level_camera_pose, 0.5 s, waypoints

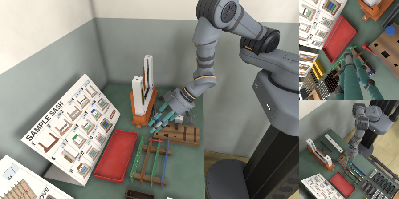R -1 579 508, -65 75 -12, 22 34 91, 31. Base. Camera 1468, -2 64 77, 100 3 0
R500645377435575488522534591031 B500500500

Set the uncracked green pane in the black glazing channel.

R501649360472596491494508600031
